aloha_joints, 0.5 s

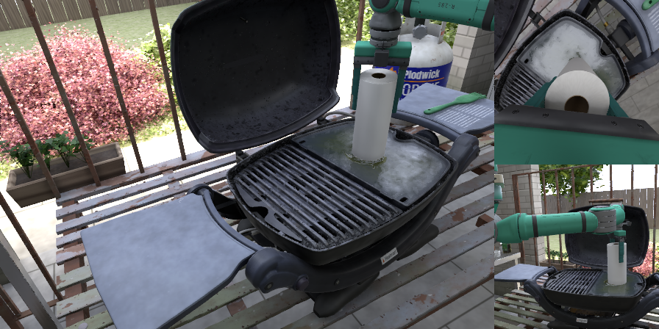R joints 14 91 -87 74 -90 93 -120, 718 252 375, 0 0 -100, 0 -100 0, 90. Camera -207 254 791, 77 32 -55, 34 -94 -8
[0.239, 1.587, -1.524, 1.291, -1.569, 1.617, -2.089, 0.70]

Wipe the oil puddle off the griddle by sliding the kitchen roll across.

[0.407, 1.584, -1.524, 1.535, -1.559, 1.619, -2.014, 0.63]
